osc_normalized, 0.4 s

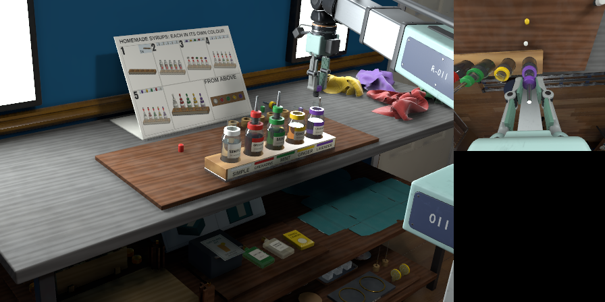R -210 -644 194, 0 0 -100, -100 3 0, 24. Base. Camera 900 277 588, -60 -69 -39, -77 64 5

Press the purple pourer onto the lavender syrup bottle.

[0.001, 0.059, -0.096, 0.000, 0.000, 0.000, 0.98, 0.000, 0.000, 0.000]
